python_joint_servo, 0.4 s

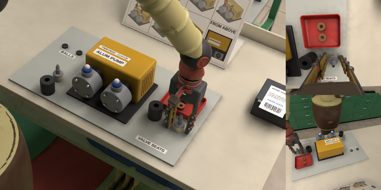R joints 34 34 35 76 0 35 -37, 545 -349 834, -1 0 -100, 5 -100 0, 46. Torso joints 270. Camera -322 -680 1880, 61 33 -72, 55 -83 9
arm.servo_j([0.597, 0.586, 0.615, 1.331, -0.001, 0.610, -0.650])
arm.gripper.move(0.046)
torso.move(0.270)

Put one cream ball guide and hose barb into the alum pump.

arm.servo_j([0.597, 0.587, 0.614, 1.329, -0.001, 0.612, -0.649])
arm.gripper.move(0.022)
